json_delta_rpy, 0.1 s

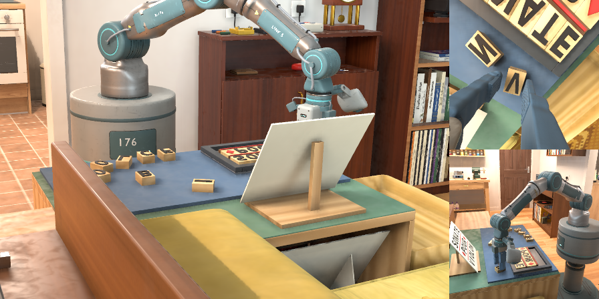R 630 382 45, 0 0 -100, -45 89 0, 42. Base. Camera 2029 -358 515, -91 32 -28, 33 94 2

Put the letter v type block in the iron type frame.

{"arm": {"position": {"x": 0.0, "y": 0.4, "z": -2.9}}}
